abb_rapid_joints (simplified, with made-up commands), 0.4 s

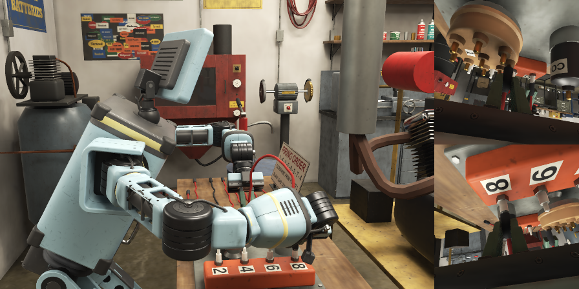R joints 112 65 -86 89 131 -71 -75, 528 -295 922, 0 72 -69, -100 0 -1, 15. L joints 118 16 -90 107 88 -43 1, 423 -140 948, 0 -72 -69, 100 1 0, 14. Torso joints 371. Base. Camera 230 -1249 1407, 9 97 -22, 100 -9 -1
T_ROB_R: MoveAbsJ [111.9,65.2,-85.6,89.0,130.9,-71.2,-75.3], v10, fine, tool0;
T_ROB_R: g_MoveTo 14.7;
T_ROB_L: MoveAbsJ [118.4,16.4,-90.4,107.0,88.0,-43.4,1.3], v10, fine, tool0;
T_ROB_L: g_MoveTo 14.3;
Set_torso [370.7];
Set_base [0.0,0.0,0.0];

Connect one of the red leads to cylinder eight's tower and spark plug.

T_ROB_R: MoveAbsJ [109.3,64.0,-86.2,87.4,130.1,-70.0,-77.3], v60, fine, tool0;
T_ROB_R: g_MoveTo 0.0;
T_ROB_L: MoveAbsJ [116.9,15.6,-93.1,105.5,86.6,-41.7,0.5], v60, fine, tool0;
T_ROB_L: g_MoveTo 0.0;
Set_torso [368.1];
Set_base [-0.2,0.0,0.0];
